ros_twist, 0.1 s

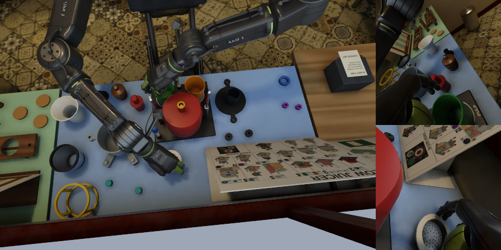R 632 -67 795, 1 0 -100, 68 73 0, 74, tips 15 3 125, 24 92 125, 6 92 125, -10 43 56, -22 42 51. L 377 -58 889, -2 0 -100, -12 99 1, 84, tips 15 3 124, 24 -96 125, 6 -96 125, -10 -40 62, -22 -39 56. Base. Camera 722 1 1513, -29 2 -96, 13 99 -2

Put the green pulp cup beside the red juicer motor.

right_twist: {linear: {x: 0.000, y: 0.000, z: 0.000}, angular: {x: 0.00, y: 0.00, z: 0.00}}
right_gripper: {position: 0.060}
right_thumb: {thumb_x: 0.000, thumb_y: 0.000, thumb_z: 0.000}
right_index: {index_x: 0.000, index_y: 0.000, index_z: 0.000}
right_middle: {middle_x: 0.000, middle_y: 0.000, middle_z: 0.000}
right_ring: {ring_x: 0.000, ring_y: 0.000, ring_z: 0.000}
right_little: {little_x: 0.000, little_y: 0.000, little_z: 0.000}
left_twist: {linear: {x: 0.005, y: 0.007, z: 0.010}, angular: {x: 0.00, y: 0.00, z: 0.00}}
left_gripper: {position: 0.083}
left_thumb: {thumb_x: 0.000, thumb_y: 0.000, thumb_z: 0.000}
left_index: {index_x: 0.000, index_y: 0.000, index_z: 0.000}
left_middle: {middle_x: 0.000, middle_y: 0.000, middle_z: 0.000}
left_ring: {ring_x: 0.004, ring_y: 0.003, ring_z: 0.014}
left_little: {little_x: 0.000, little_y: 0.000, little_z: 0.000}
cmd_vel: {linear: {x: 0.000, y: 0.000}, angular: {z: 0.00}}
